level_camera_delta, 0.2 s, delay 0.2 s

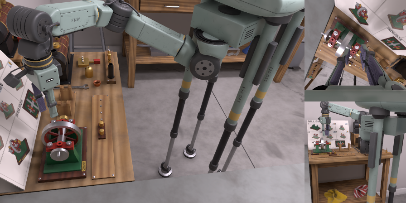R -244 500 523, 0 100 0, -70 0 71, 29. Base. Camera 666, 6 65 76, 100 -9 0

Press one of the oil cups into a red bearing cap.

R521497478499549499501 B500500500
